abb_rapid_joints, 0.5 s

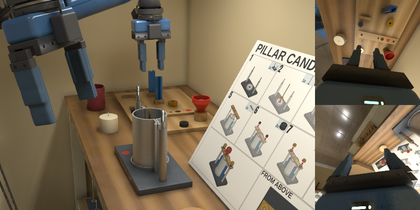R joints 23 -14 139 0 -110 7, 342 -326 1082, 23 -10 -97, 49 87 3, 94. L joints -3 15 94 1 -107 -79, 524 188 1009, 2 -2 -100, 99 14 2, 38. Torso joints 845. Base. Camera 395 -861 1254, 13 94 -32, 99 -14 0
T_ROB_R: MoveAbsJ [23.0,-14.1,138.9,0.1,-110.4,6.7], vmax, fine, tool0;
T_ROB_R: g_MoveTo 94.0;
T_ROB_L: MoveAbsJ [-3.0,14.5,94.0,1.2,-107.2,-78.8], vmax, fine, tool0;
T_ROB_L: g_MoveTo 38.3;
Set_torso [845.0];
Set_base [0.0,0.0,0.0];

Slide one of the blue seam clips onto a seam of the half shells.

T_ROB_R: MoveAbsJ [23.1,-14.1,138.9,0.1,-110.4,6.6], vmax, fine, tool0;
T_ROB_L: MoveAbsJ [9.8,20.4,80.6,0.1,-100.8,-92.5], vmax, fine, tool0;
